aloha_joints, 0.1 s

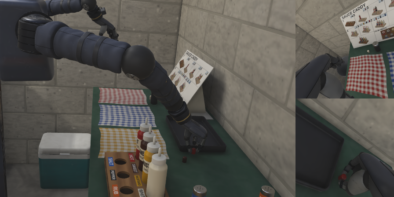R joints 86 43 -122 86 -138 47 -86, 622 -297 29, 0 0 -100, 94 -33 0, 2, tips 15 35 124, 16 60 125, 7 44 64, -10 41 57, -22 41 52. L joints 59 88 -44 132 67 -85 63, 431 375 302, 0 0 -100, -94 -34 0, 96, tips 15 12 123, 21 -106 124, 4 -106 125, -13 -107 122, -28 -104 102. Torso joints 791. Base. Camera 33 -1267 605, 35 88 -33, 94 -34 9
[1.037, 1.539, -0.774, 2.312, 1.162, -1.478, 1.096, 1.00, 0.015, 0.012, 0.123, 0.021, -0.106, 0.124, 0.004, -0.106, 0.125, -0.013, -0.107, 0.122, -0.028, -0.104, 0.102, 1.496, 0.750, -2.129, 1.493, -2.405, 0.820, -1.506, 0.02, 0.015, 0.035, 0.124, 0.016, 0.060, 0.125, 0.007, 0.044, 0.064, -0.010, 0.041, 0.057, -0.022, 0.041, 0.052, 0.791, 0.000, 0.000, 0.000]

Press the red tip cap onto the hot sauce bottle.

[1.037, 1.540, -0.774, 2.312, 1.163, -1.478, 1.096, 1.00, 0.015, 0.012, 0.123, 0.021, -0.106, 0.124, 0.004, -0.106, 0.125, -0.013, -0.107, 0.122, -0.028, -0.104, 0.102, 1.547, 0.775, -2.123, 1.539, -2.365, 0.852, -1.543, 0.00, 0.016, 0.047, 0.119, 0.018, 0.048, 0.120, 0.006, 0.045, 0.063, -0.011, 0.042, 0.057, -0.021, 0.040, 0.052, 0.791, 0.000, 0.000, 0.000]
